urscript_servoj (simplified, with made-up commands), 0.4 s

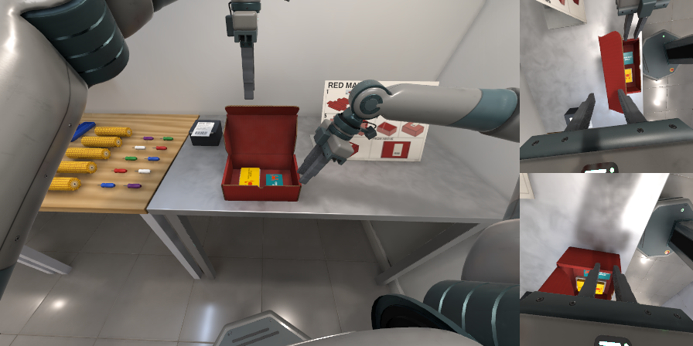R joints 109 68 -103 128 105 -67 -17, 481 -254 88, 11 38 -92, -97 26 0, 30. L joints 119 -11 -95 43 -63 103 -50, 644 -128 301, 0 0 -100, -96 27 0, 55. Torso joints 615. Base. Camera 132 -22 484, 69 -18 -70, -26 -97 0
right: servoj([1.9007, 1.1877, -1.7943, 2.2375, 1.8288, -1.1683, -0.2975])
right: rq_move(194)
left: servoj([2.0739, -0.1928, -1.6591, 0.7427, -1.0966, 1.8011, -0.8687])
left: rq_move(145)
set_torso([0.615])
set_base([0.000, 0.000, 0.0000])

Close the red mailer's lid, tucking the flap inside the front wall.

right: servoj([1.8912, 1.1762, -1.8069, 2.2308, 1.8047, -1.1750, -0.2840])
right: rq_move(193)
left: servoj([2.0444, -0.1165, -1.6605, 0.9623, -1.1024, 1.7169, -0.7551])
left: rq_move(139)
